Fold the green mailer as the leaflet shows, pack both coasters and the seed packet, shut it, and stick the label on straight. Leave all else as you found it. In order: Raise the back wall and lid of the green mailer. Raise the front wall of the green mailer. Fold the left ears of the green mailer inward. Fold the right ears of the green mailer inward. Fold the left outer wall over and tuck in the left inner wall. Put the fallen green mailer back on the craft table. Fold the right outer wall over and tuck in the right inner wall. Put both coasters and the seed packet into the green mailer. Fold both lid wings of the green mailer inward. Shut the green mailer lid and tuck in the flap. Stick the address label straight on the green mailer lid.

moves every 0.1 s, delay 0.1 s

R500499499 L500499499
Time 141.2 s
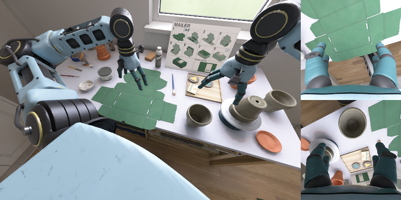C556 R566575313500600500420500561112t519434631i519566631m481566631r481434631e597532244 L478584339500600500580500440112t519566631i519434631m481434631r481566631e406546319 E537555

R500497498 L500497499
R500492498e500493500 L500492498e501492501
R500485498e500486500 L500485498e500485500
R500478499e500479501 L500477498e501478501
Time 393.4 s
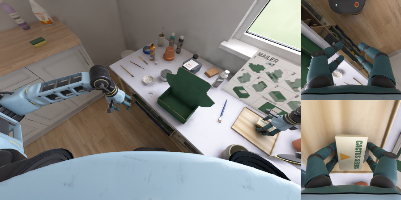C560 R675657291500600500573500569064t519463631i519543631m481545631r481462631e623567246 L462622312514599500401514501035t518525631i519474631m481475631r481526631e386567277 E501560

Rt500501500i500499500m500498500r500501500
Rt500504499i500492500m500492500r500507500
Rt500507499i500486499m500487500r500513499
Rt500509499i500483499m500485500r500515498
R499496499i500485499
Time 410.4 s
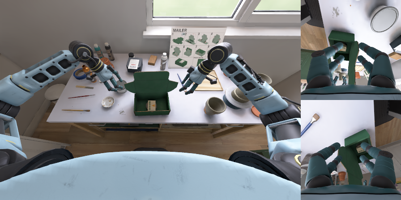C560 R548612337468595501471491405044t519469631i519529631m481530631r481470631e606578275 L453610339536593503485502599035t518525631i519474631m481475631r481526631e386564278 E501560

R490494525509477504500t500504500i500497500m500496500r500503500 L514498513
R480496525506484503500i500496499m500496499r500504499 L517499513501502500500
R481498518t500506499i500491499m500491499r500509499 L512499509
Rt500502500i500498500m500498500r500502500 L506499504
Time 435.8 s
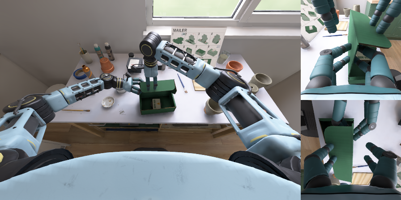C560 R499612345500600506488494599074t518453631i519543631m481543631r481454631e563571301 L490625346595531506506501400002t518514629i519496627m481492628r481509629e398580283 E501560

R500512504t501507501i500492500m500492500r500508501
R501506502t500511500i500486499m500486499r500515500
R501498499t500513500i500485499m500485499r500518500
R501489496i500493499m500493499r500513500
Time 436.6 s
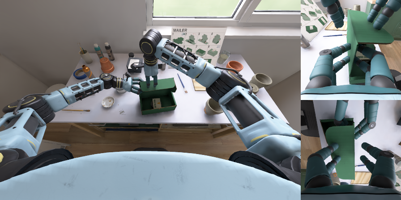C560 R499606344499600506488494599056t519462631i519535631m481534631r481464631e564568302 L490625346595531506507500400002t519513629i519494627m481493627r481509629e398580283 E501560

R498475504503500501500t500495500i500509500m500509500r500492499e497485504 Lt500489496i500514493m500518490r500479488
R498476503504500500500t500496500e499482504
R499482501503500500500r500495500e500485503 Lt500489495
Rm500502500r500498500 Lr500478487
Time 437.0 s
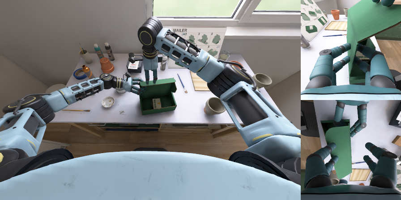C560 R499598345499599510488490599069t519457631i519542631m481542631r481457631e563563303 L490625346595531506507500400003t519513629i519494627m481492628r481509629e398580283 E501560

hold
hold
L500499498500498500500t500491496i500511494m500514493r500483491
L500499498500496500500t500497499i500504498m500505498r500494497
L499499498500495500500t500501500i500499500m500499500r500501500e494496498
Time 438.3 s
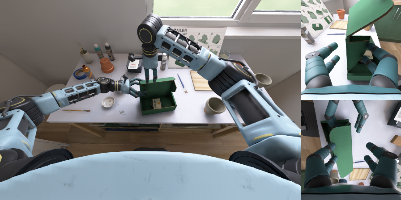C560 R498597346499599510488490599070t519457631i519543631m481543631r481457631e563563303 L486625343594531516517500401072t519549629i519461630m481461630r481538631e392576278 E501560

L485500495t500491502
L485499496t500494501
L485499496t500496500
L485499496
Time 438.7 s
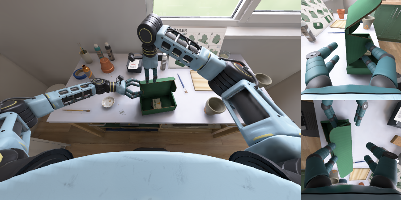C560 R498597346499599510488490599070t519457631i519543631m481543631r481457631e563563303 L480625342594531516517500401062t519540631i519462631m481462631r481538631e389575275 E501560

L484500497499500502500t500495500i500506500m500506500r500494500
L478504504498500511500t500488500i500512500m500512500r500488500
L473509512498501520500t500488500i500512500m500512500r500488500e499467516
L476510516507505520500t500489500i500511500m500511500r500489500e504469521
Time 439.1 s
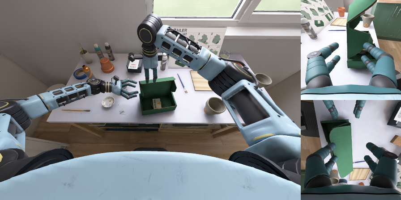C560 R499597346499599510488490599070t519457631i519543631m481543631r481457631e563563303 L473626342591538515517500401047t519532631i519469631m481469631r481531631e387570276 E501560

L484510516517510515500t500493498i500511497m500511498r500489498
L493510513524514510500t500497500i500504500m500503500r500496500
L498509512527516507500t500493498i500510497m500509498r500490498
L500509512527517506500t500487496i500519494m500518494r500482494
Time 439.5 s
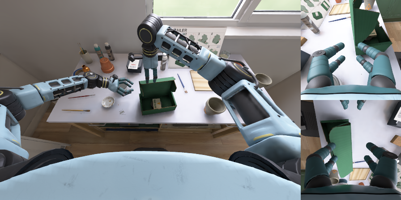C560 R499597346499599510488490599070t519457631i519543631m481543631r481457631e563563303 L467630348585550514503522403028t519523631i519478630m481478630r481521630e390567280 E501560

L501509512527517506500t500501501i500498501m500498501r500502501
L501509512527516506500
L501510512527516506500
L502510511527516506500
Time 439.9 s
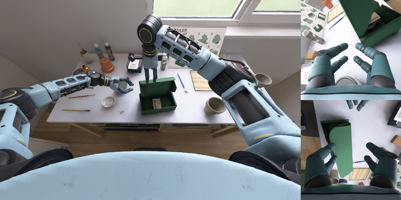C560 R498597345499599510488490599070t519457631i519543631m481543631r481457631e563563303 L467634353585552513480553418024t519521631i519481630m481480630r481519630e394571283 E501560

L504511509527516506500t500501500
L511511507528516505500
L517513504527516505500r500501500
L520514502527516505500
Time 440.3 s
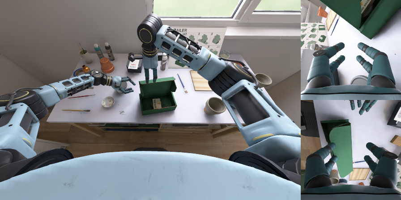C560 R498597345499599510488490599070t519457631i519543631m481543631r481457631e563563303 L469638356584553513461575446029t519523631i519478631m481477631r481522631e399575285 E501560

L521514502527516505500
L524515501525515504500
L528516502521512504500
L534519501513508503500
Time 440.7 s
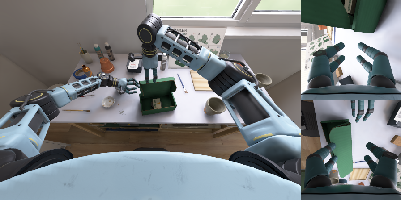C560 R498597345499599510488490599070t519457631i519543631m481543631r481457631e563563303 L477644357584553513450585482029t519523631i519478631m481477631r481523631e405581287 E501560

L538519502
L528514501
L514506500
hold
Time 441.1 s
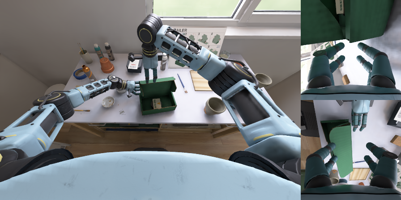C560 R498597345499599510488490599070t519457631i519543631m481543631r481457631e563563303 L488650358584553513448585491029t519523631i519478631m481477631r481523631e413585290 E501560

hold
L500499499
R500500499 L501499498
R498501499500499500500 L502499495
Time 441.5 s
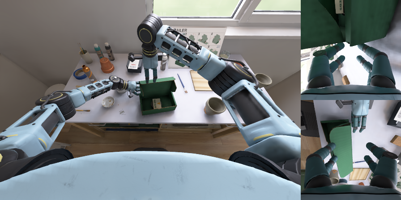C560 R498597345499599510488490599070t519457631i519543631m481543631r481457631e563563303 L488650358584553514448585491029t519523631i519478631m481477631r481523631e413584290 E501560

R495501499500497500500 L502499491
R493501499500496500500 L502499489
R493503498r500501500 L502499489
R496509492500498500500 L502499492
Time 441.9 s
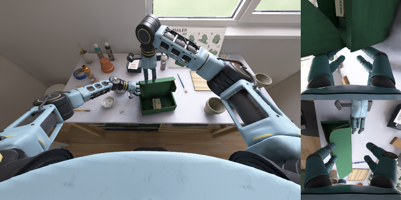C560 R496598346499599510484490598070t518457631i519543631m481543631r481455631e561563303 L489650356583553514447585491029t519523631i519478631m481477631r481523631e410584289 E501560

R500515484
R503519481r500502500
R504521480501500501500i500499500r500503500
R505522479502500501500
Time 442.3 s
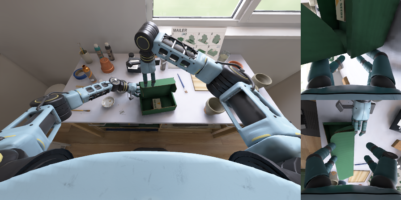C560 R496603341499599510483490598070t519457631i519543631m481543631r481456631e564567302 L489650354584553514448585491029t519523631i519478631m481477631r481523631e410584288 E501560

R505522478504500501500t500501499i500497500m500498500r500502500
R505523478505500501500i500499500m500499500r500501500
R504524479506500501500t500501500i500498500m500498500r500502500
R504524480510500501500r500501500
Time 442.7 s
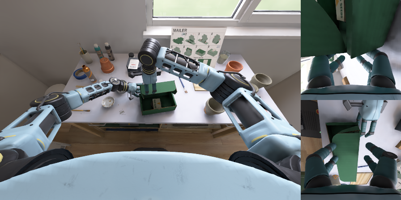C560 R497611333497599516483484597067t519459630i519542631m481542631r481459631e570573299 L489650354584553514448585491029t519523631i519478631m481477631r481523631e410584288 E501560

R504524480514500502500t500502500i500498500r500502500
R504524481517500503500t500502500m500498500r500501500
R504522483517500503500m500497500e518511490
R502515489512500503500m500496500
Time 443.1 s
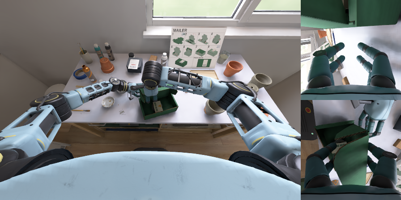C560 R499620327495594533484467593064t519460631i519540631m481542631r481461631e577579295 L489650354584553514448585491029t519523631i519478631m481477631r481523631e410584288 E501560

R501507494
Rm500496500
hold
hold
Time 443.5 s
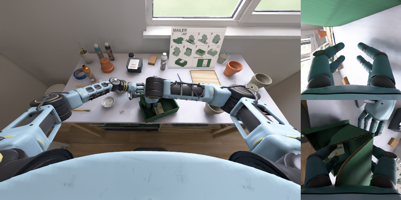C560 R499623326493591540485459590063t519461631i519540631m481540631r481461631e578579294 L489650355584553514448585491029t519523631i519478631m481477631r481523631e410584288 E501560

R500498500t500488500i500511500m500509501r500488500
R500497500t500481500i500518500m500519500r500481500
R500496500m500522499r500483500
R501495500m500512499
R501495500m500504500
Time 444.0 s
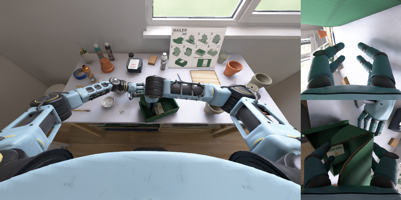C560 R499622326493591540485460590096t519443631i519555631m481558631r481444631e578579295 L489650355584553514448585491029t519523631i519478631m481477631r481523631e410584288 E501560

R501493499i500502500m500499500
R501485495
R502474490
R502468487
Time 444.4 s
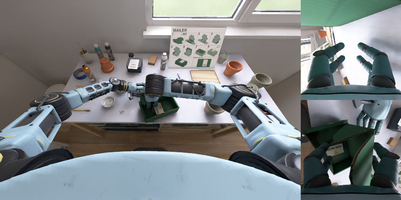C560 R499618325493591540485459590100t519442631i519558631m481558631r481442631e578577295 L489650354584553514448585491029t519523631i519478631m481477631r481523631e410584288 E501560

R503466486
R503466486
R503466485e498479508
R502465486e500468511
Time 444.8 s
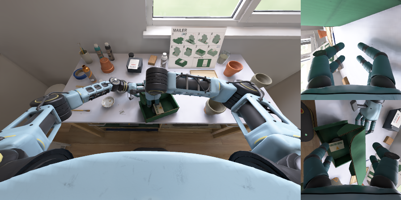C560 R500606320493591540485459590100t519442631i519558631m481558631r481442631e578573297 L489650355584553514448585491029t519523631i519478631m481477631r481523631e410584288 E501560

R502467486e501463511
R502478490e501473507
hold
R501497498
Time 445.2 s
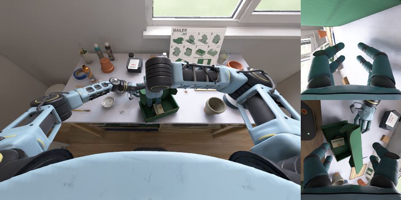C560 R500596316493591540485459590100t519442631i519558631m481558631r481442631e578563300 L489650355584553514448585491029t519523631i519478631m481477631r481523631e410584288 E501560

hold
hold
hold
R502486500t500507500i500493500m500494500r500507500e501487502 L489492494498493498500t500506500i500494500m500494500r500506500
R506475501500499500500t500513500i500487500m500488500r500513500 L478485490495487497500t500517500i500482500m500482500r500518500
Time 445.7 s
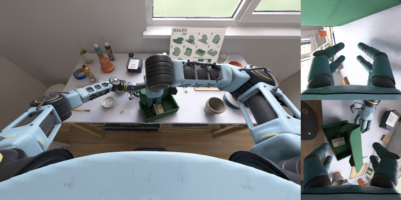C560 R500595316493591540485460590100t519442631i519558631m481558631r481442631e578562300 L489650354584553514448585491030t519523631i519477631m481477631r481523631e408584287 E501560

R515473502497496503500t500513500i500487500m500488500 L470481486493483497500t500528500i500471500m500471500r500529500
R525479504493493506500t500512500i500488500m500488500r500512500 L469480485492483496500t500535500i500463500m500464500r500536500
R533488507491491509500t500512500i500488500m500488500r500512500 L473482484490484495500t500535494i500460493m500461493r500539493
R538494509491491509500t500505500i500495500m500489500r500505500 L477484484487486494500t500537486i500459485m500459485r500541485
